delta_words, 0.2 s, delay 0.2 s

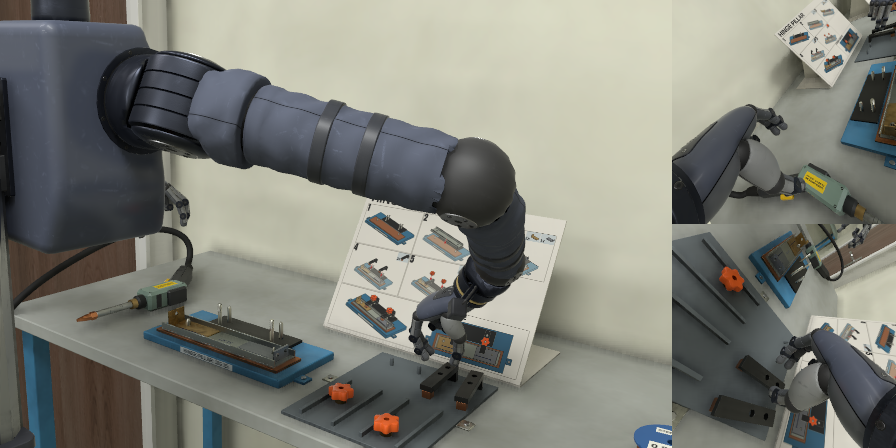R 184 474 1100, 17 95 24, -81 -1 59, 33, tips 15 23 124, 24 71 125, 6 71 125, -10 40 66, -22 39 59. L -359 366 1490, 27 96 -9, -94 24 -22, 74, tips 15 -2 125, 23 -91 125, 7 -91 125, -10 -40 66, -22 -39 59. Base. Camera 535, 1 23 97, 100 -3 0

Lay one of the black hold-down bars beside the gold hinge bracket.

R left 2 down 33 near 1 tipaway 0t500501500i500500500m500500500r500500500l500499500 L right 0 open 1t500500500m500499500r500500499l500500500 B500500500
